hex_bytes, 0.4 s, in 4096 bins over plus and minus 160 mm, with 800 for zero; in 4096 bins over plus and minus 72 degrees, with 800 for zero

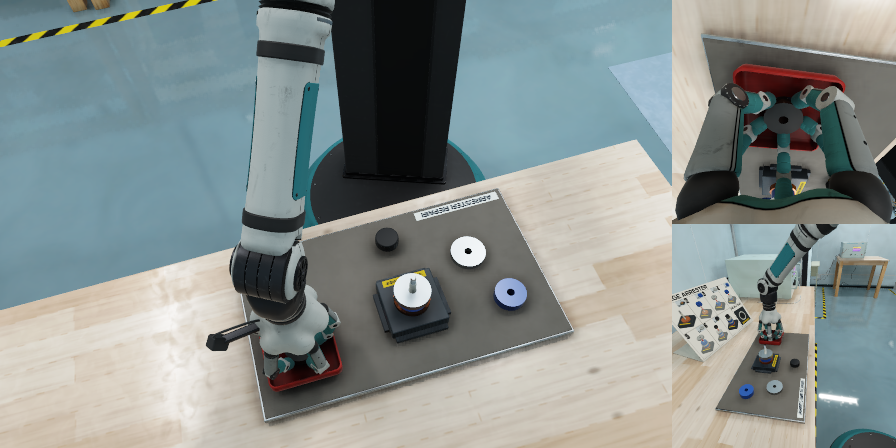R -121 801 294, 0 100 0, 53 0 85, 41, tips 0 -29 146, 27 -9 146, 17 23 146, -17 22 146, -27 -9 146. Camera 833, -7 84 53, 100 8 0

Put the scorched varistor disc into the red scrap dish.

7FC7FF8047FF8017F1B9780072885E92D7A489A8C18F38917468FC8986DE7AA892
